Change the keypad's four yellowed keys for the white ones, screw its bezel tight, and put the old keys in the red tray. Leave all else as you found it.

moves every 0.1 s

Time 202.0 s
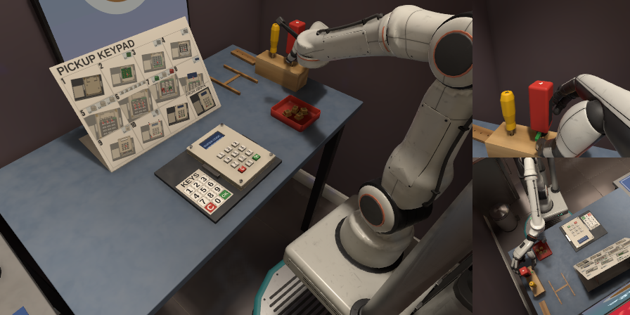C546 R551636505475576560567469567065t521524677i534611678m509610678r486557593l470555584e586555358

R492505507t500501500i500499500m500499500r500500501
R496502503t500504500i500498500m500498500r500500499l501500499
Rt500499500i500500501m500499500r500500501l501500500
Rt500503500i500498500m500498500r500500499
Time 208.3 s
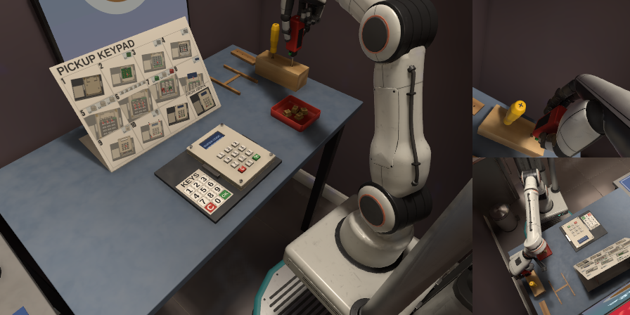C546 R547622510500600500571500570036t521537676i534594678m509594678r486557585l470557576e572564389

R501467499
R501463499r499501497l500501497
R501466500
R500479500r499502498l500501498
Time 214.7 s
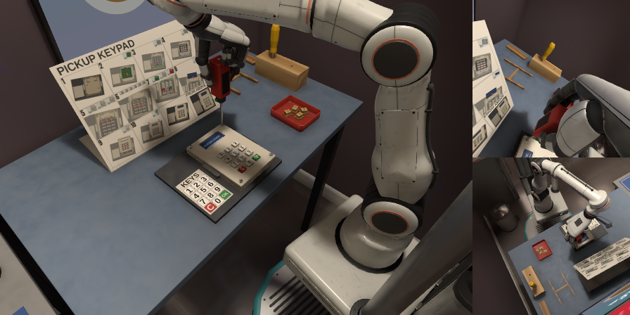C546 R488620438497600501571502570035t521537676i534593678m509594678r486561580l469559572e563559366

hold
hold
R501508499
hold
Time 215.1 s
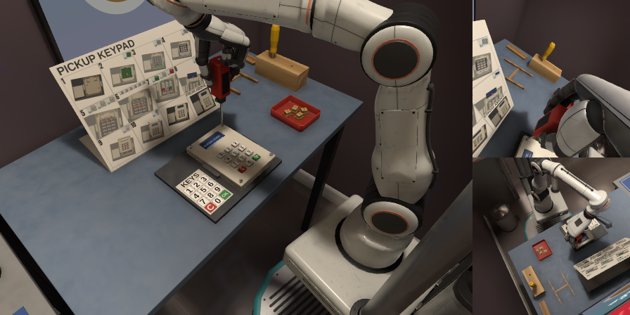C546 R488620438497600501571502570035t521537676i534593678m509594678r486561580l469559572e563559366

hold
R501508499
hold
hold
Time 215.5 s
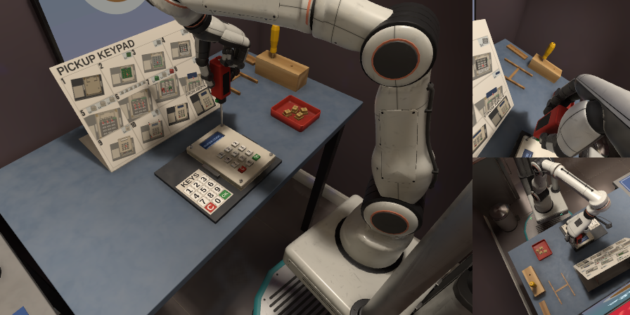C546 R488620438497600501571502571035t518537676i534592678m509595678r486561580l469559572e563559366

Rt508537487i497481494
Rt512537488m499478492
Rt515538488
hold
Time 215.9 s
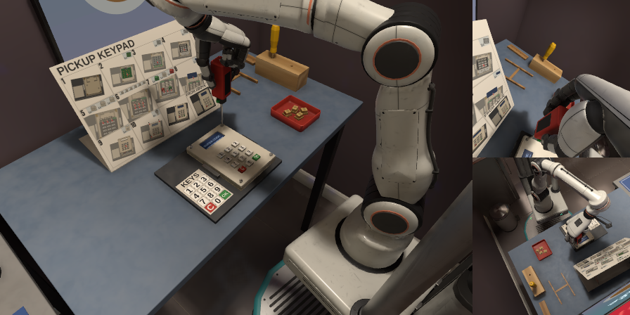C546 R488620438497600501570501571035t515537676i534591678m510596678r486561580l469559572e564559366

hold
R501507499t515538487
hold
Rt517538487m497478491
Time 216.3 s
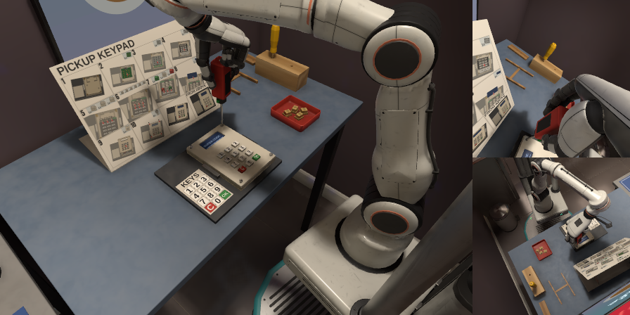C546 R488620438497600501570501572035t514537675i534590678m511596678r486561580l469559572e564559366

hold
Rt519539487
R501506499
R501502499
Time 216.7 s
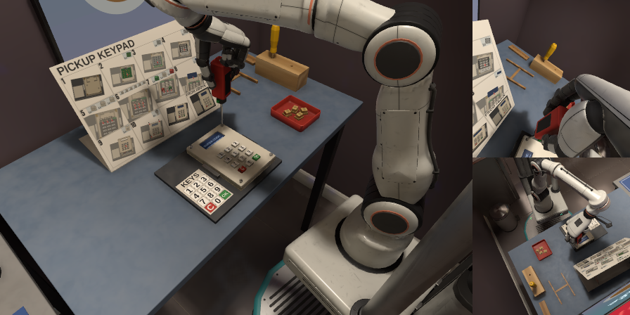C546 R488620438497600501569501572035t514537675i534590678m510596678r486561580l469559572e564559366

R501498499499501499500t520539487
R501496499500495500500
R501496499500489500500t521539486
R501496499500487500500
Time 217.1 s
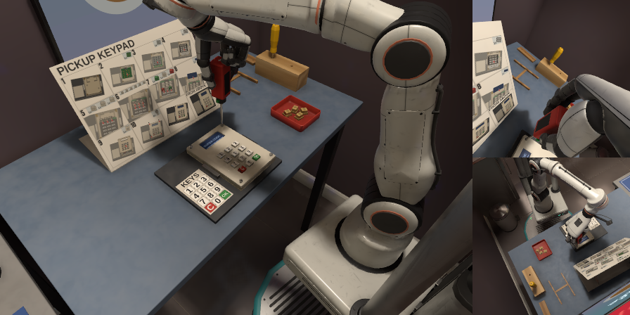C546 R488620438498600500559501581036t520537676i534592678m509595678r486561580l469559572e567558364

R501495499500487500500
R501495499501488501500
R501495499501490501500t511539487i497479493m499481492
R501494499500491501500
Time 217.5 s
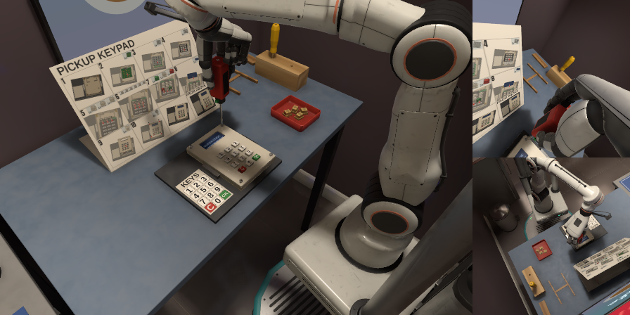C546 R488620437499600500542501591035t527536676i533594678m508592677r486561580l469559572e573557361

R501494500500493501500
R501494500500497501500t504539487m499484493
hold
hold
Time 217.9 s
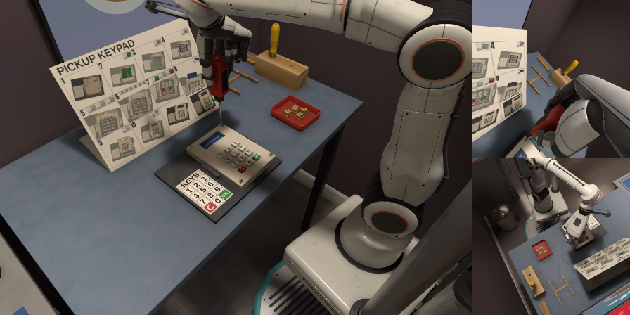C546 R488618437498600500538501593035t529537676i533594678m508591677r486561580l469559572e575556360

Rt500539487
R502500500500500500500
hold
R502497500t500539487
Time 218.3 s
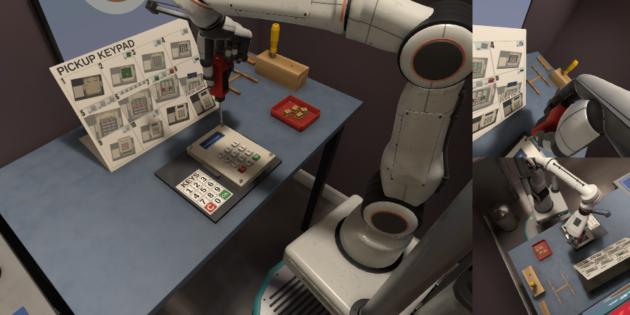C546 R488619437498600500538501593035t528536677i533594678m508591677r486561580l469559572e575556360

R501495500
R499491498500501500500t499539486
R497487494500502500500
R491485487500505500500t499539486
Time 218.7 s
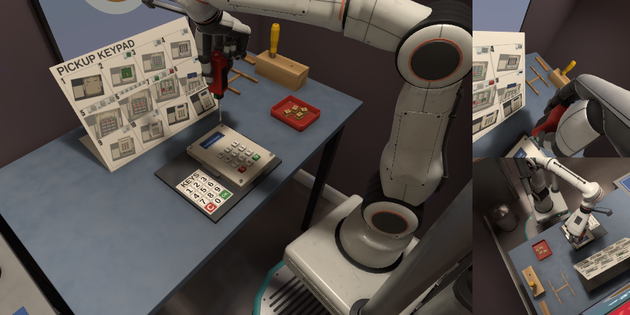C546 R486615436498600500540501592035t526536676i533594678m508592677r486561580l469559572e574557361

R483485479500510500500
R475488471500514499500t499538487m500484493
R470492465499518499500
R469498464499518500500
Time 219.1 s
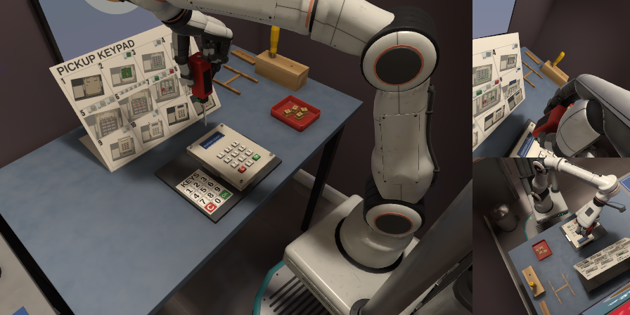C546 R475610423498600501560501580035t523537676i533594678m508593678r486561580l469559572e562560363

R472503467499516500500
R480508475498511500500
R489512486498506500500
R497510494
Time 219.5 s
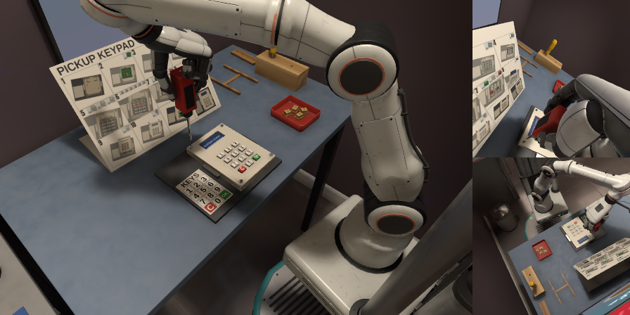C546 R468614414498600501571501571035t523537676i533594678m508593678r486561580l469559572e550564363

R500506498
R502502500
R502501500t500538487i498479494
hold
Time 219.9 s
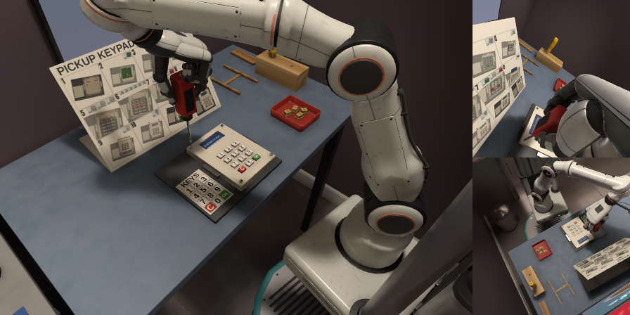C546 R467616413498600500571501571035t522537676i533593678m508594678r486561580l469559572e549564363

hold
hold
hold
hold
R502499501
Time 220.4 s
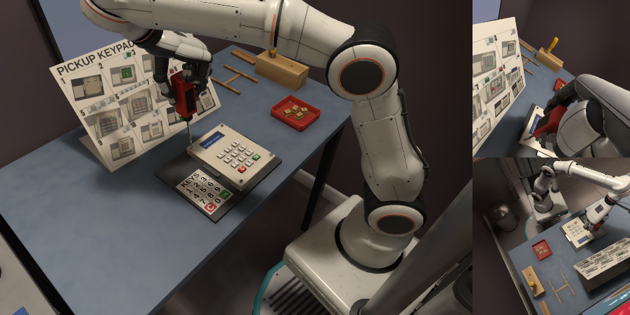C546 R467616413498600500571502571035t520537676i534593678m508594678r486561580l469559572e549564363

hold
hold
hold
R502501500501500500500
R501503500
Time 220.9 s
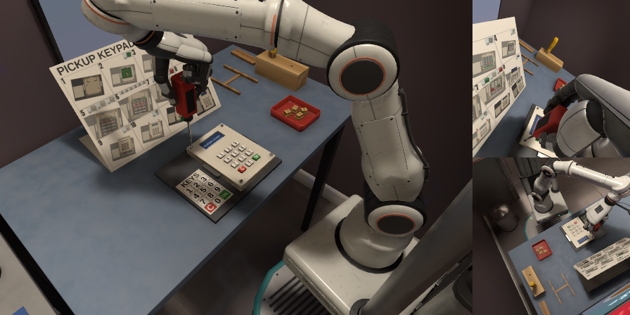C546 R468617414498600501571501571035t520537676i534593678m508594678r486561580l469559572e550564363

R501505499
R501506499
R502507500
R502509500500501500500
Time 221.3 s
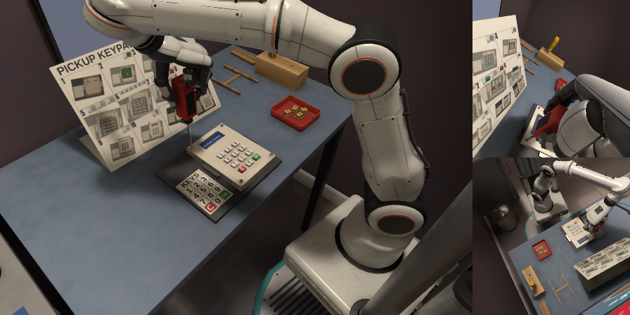C546 R467619414497600502571501571035t520537676i534593678m508595678r486561580l469559572e550564363

R502509499500501500500
R501509499t505537487m500481492
hold
hold
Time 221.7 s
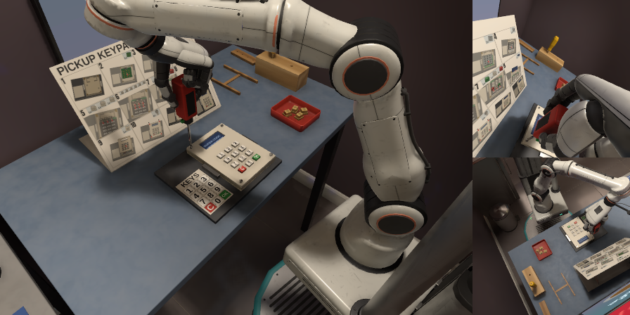C546 R468619414496600502571501570035t520537676i534593678m509594677r486561580l469559572e550564363

hold
hold
hold
hold
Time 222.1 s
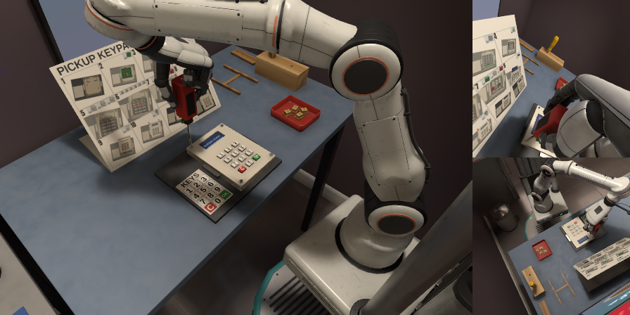C546 R468619414496600502571501570035t520537676i534593678m510594677r486561580l469559572e550564363

hold
hold
hold
hold
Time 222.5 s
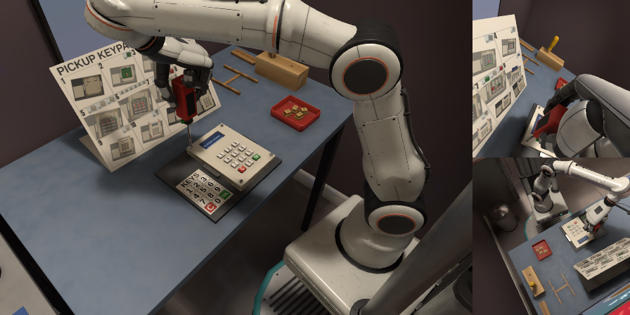C546 R468620414497600502571501570035t520537676i534593678m510594677r486561580l469559572e550564363

hold
hold
hold
R501508500
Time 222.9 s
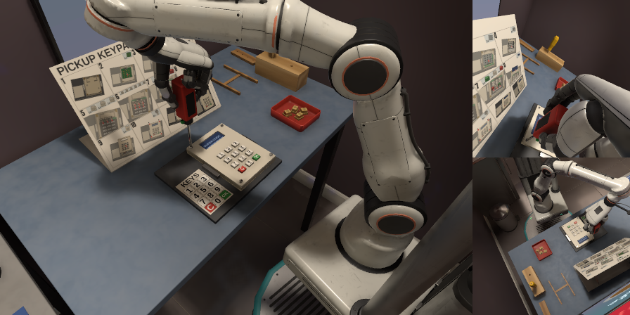C546 R467620414497600502571501570035t520537676i534593678m510594677r486561580l469559572e550564363

hold
hold
hold
hold
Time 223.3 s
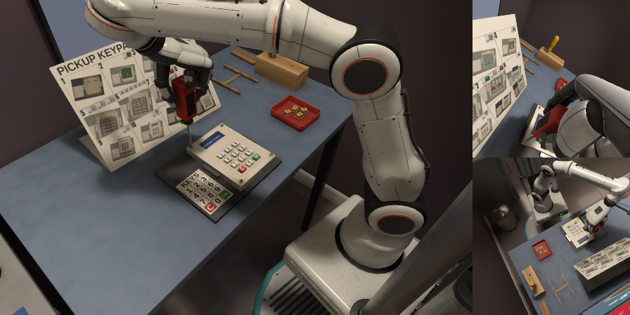C546 R467620414497600502571501570035t520537676i534593678m510594677r486561580l469559572e550564363

R501508499
hold
hold
hold
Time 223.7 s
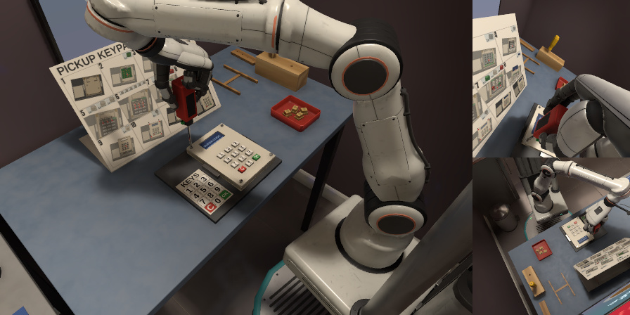C546 R467620414497600502571501571035t519537676i534592678m510595677r486561580l469559572e550564363

hold
hold
Rt513537488i497483494m498478492
Rt516538488
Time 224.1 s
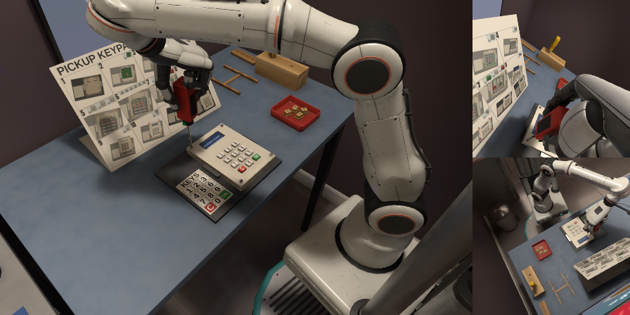C546 R467620414496600502570501572035t512537675i534589678m511596678r486561579l469559572e551564363

hold
Rt518539488i497485495m497478492
hold
Rt519539488
hold
R502506499t520539488
R502502499
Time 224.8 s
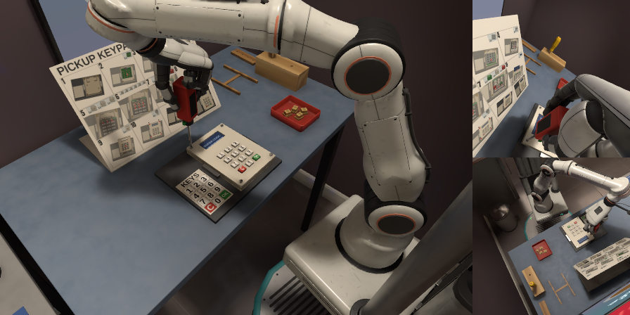C546 R467620414497600502569501572035t513537675i534589678m510596678r486561580l469559572e551564363

R502498499499502499500t521539487
R502496500500496499500
R502496500500490500500t522539487m497477491
R502495500500487501500
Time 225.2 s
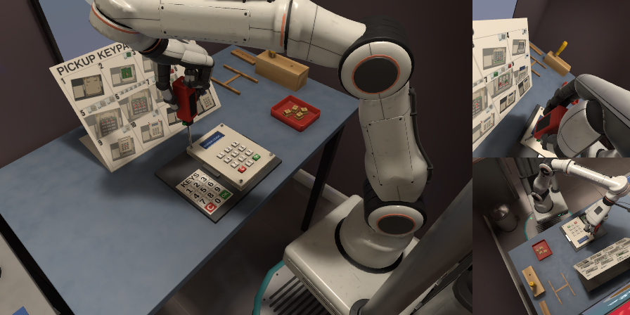C546 R467620413497600501560501580036t518536676i534591678m509595678r486561580l469559572e553563362

R501495500500487501500i496482494
R501495499500488500500
R501495499501490500500t513540486m499481492
R501494499501491501500
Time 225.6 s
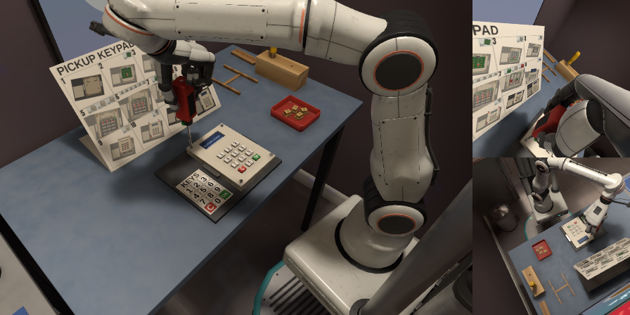C546 R467620413498600500543501590036t525536676i533593678m508593678r486561580l469559572e560560360

R501494500500493501500
R501494500500496501500t507539487i498479493
hold
Rt504539487m500484493
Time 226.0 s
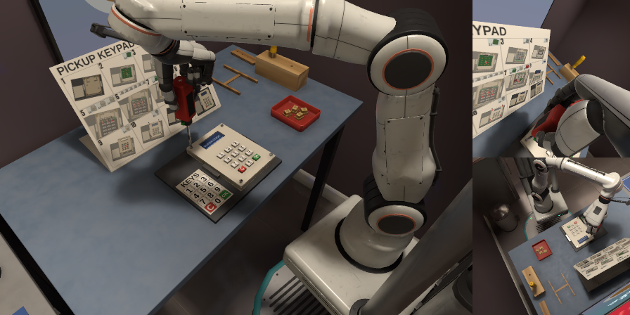C546 R467620413497600500537501593035t527536676i533594679m508592677r486561580l469559572e563559360

R502494500
Rt502539487
R502498500500500500500
R501501500500495500500
